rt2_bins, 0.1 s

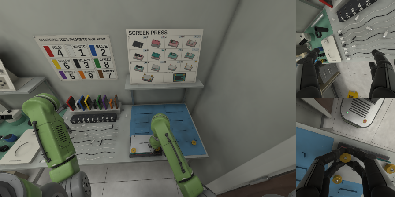R 393 -40 70, 0 0 -100, -41 91 0, 0, tips 19 -8 145, 18 8 144, -18 8 144, -18 -8 145. L 417 505 223, 19 47 -86, -26 -82 -50, 126, tips 18 74 147, 18 -74 146, -18 -74 146, -18 74 147. Base. Camera 116 5 723, 74 3 -68, 4 -100 0

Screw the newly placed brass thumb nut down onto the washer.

0 128 128 127 128 128 82 255 127 128 129 128 129 129 128 128 128 128 128 128 128 128 128 128 128 128 0 128 128 128 128 128 128 128 128 128 128 128 128 128 128 128
